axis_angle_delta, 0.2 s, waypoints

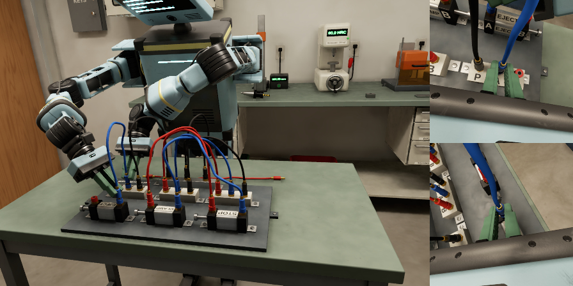R 630 -38 99, 18 70 -69, 97 -25 -1, 12. L 507 -67 81, 72 -1 -70, 0 -100 1, 12. Base. Camera 1275 401 478, -91 -23 -34, -22 97 -6

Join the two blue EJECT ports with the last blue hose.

right position: -0.1 -0.1 -2.1; rotation: -0.95 0.32 -0.01 2.2; gripper: 0.0
left position: 0.0 0.2 -2.0; rotation: 0.09 1.00 0.01 2.6; gripper: 0.0
base: 0.0 0.0 0.0
